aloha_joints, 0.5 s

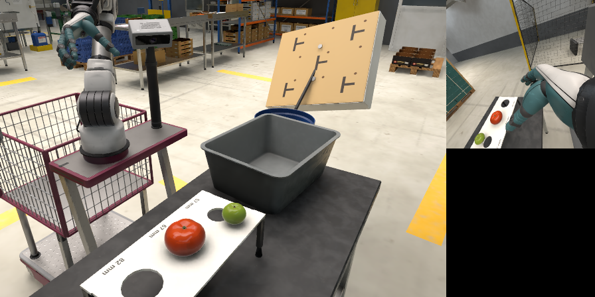R joints 50 -48 7 139 1 27 68, 525 -266 507, 78 -6 -62, -4 -100 4, 96, tips 15 -12 123, 21 106 124, 4 106 125, -13 107 122. Camera 1232 -785 660, -49 75 -44, 84 55 1
[0.871, -0.835, 0.130, 2.418, 0.015, 0.475, 1.179, 1.00, 0.015, -0.012, 0.123, 0.021, 0.106, 0.124, 0.004, 0.106, 0.125, -0.013, 0.107, 0.122]

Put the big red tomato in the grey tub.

[0.919, -0.799, 0.195, 2.427, 0.013, 0.454, 1.209, 1.00, 0.015, -0.012, 0.123, 0.021, 0.106, 0.124, 0.004, 0.106, 0.125, -0.013, 0.107, 0.122]
